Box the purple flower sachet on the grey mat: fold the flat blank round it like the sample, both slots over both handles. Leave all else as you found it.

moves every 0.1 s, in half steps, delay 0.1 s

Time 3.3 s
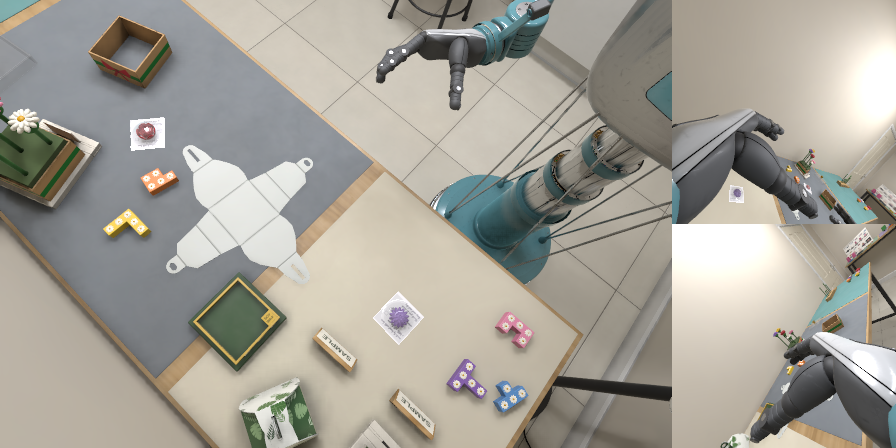C571 R542617346455504411411503545096t515488623i521606624m504606625e624614437 L613581280427511567568513572096t515512623i521394624m504394625e719624285

hold
B501498501
B502492502
B505484505
B508476508
B510469510
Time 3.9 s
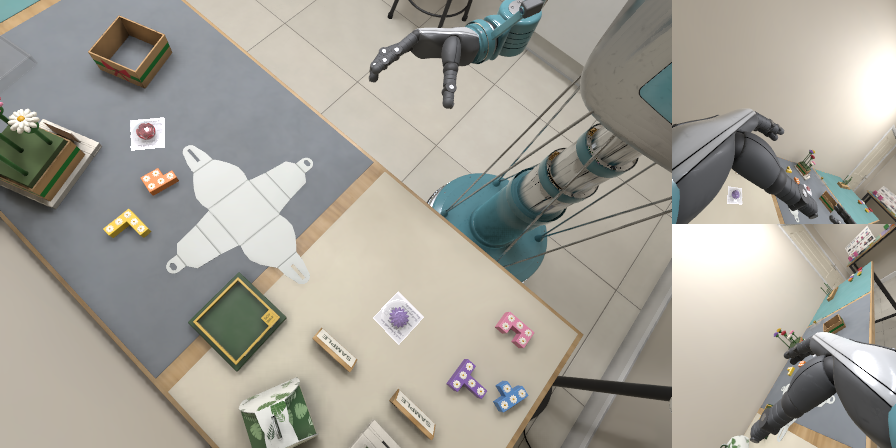C571 R536617347456504410410503544096t515488623i521606624m504606625e617614439 L609581282425511566567513573096t515512623i521394624m504394625e714624289

B512463511
B514457513
B516451516
B518446518
B520443518
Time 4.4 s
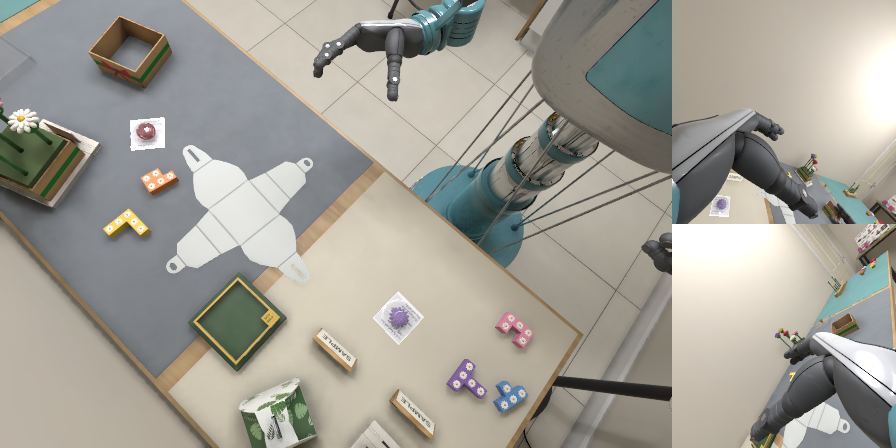C571 R512617348461504408408503539096t515488623i521606624m504606625e588614445 L588581287422511561562513577096t515512623i521394624m504394625e693624300

B521440519
B521437520
B521436521
B522435521
B522436521
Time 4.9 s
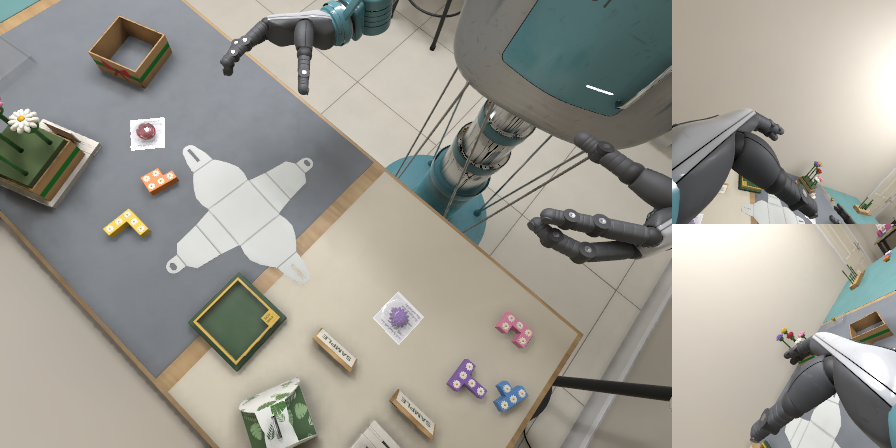C571 R478617348469504405405503531096t515488623i521606624m504606625e546614450 L558581293417511555556513582096t515512623i521394624m504394625e663624314

B521437520
B520440519
B519443518
B518447517
B517451516
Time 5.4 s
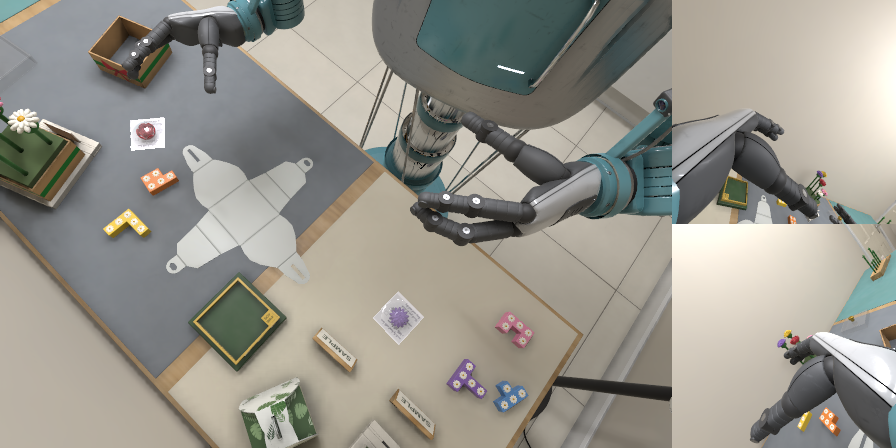C571 R446617345476504403403503524096t515488623i521606624m504606625e506614452 L530581296413511549550513586096t515512623i521394624m504394625e633624325

B515457514
B512463512
B509470509
B507477507
B505484505
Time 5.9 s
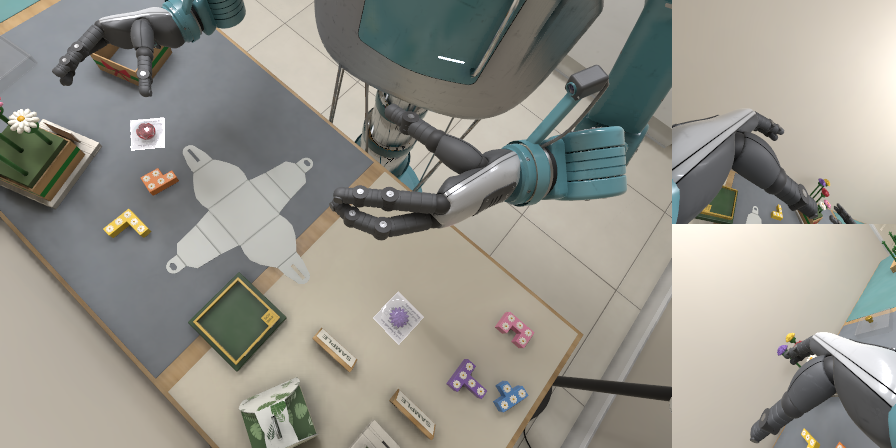C571 R428617343480504402402503520096t515488623i521606624m504606625e483614452 L514581297411511545546513588096t515512623i521394624m504394625e615624330

B503492503
hold
hold
hold
hold
